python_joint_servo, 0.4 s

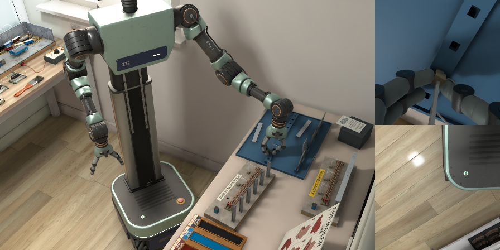R joints -49 1 107 0 -58 -90, 99 -240 670, 0 0 -100, -1 100 0, 126, tips 0 -75 146, 12 74 147, -12 74 147. L joints 24 26 64 31 -90 -136, 529 419 818, 2 -13 -99, 57 82 -9, 10, tips 0 11 145, 12 -11 145, -12 -20 147. Torso joints 782. Base. Camera 1613 -503 2139, -70 33 -64, 45 89 -4
right.servo_j([-0.853, 0.011, 1.861, 0.006, -1.011, -1.575])
right.gripper.move(0.126)
right.move_thumb(0.000, -0.075, 0.146)
right.move_index(0.012, 0.074, 0.147)
right.move_middle(-0.012, 0.074, 0.147)
left.servo_j([0.419, 0.447, 1.108, 0.537, -1.567, -2.370])
left.gripper.move(0.010)
left.move_thumb(0.000, 0.011, 0.145)
left.move_index(0.012, -0.011, 0.145)
left.move_middle(-0.012, -0.020, 0.147)
torso.move(0.782)
base.move(0.000, 0.000, 0.000)

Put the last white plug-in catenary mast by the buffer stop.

right.servo_j([-0.853, 0.012, 1.861, 0.007, -1.011, -1.575])
left.servo_j([0.421, 0.445, 1.250, 0.540, -1.691, -2.305])
left.gripper.move(0.000)
left.move_thumb(0.000, 0.008, 0.143)
left.move_index(0.012, -0.006, 0.142)
